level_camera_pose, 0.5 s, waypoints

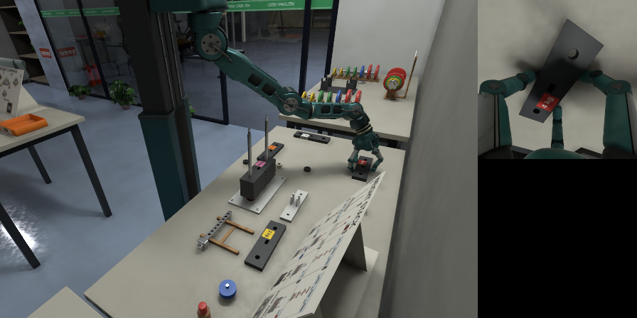R 487 621 947, 0 100 0, -86 0 51, 81, tips 0 -50 153, 42 24 152, -42 24 152. Base. Camera 636, -2 51 86, 100 4 0
R622655487500600500414500551081t500500500i500500500m500500500 B500500500

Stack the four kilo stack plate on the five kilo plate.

R621655487500600500414500551072t500504500i495497500m504498500
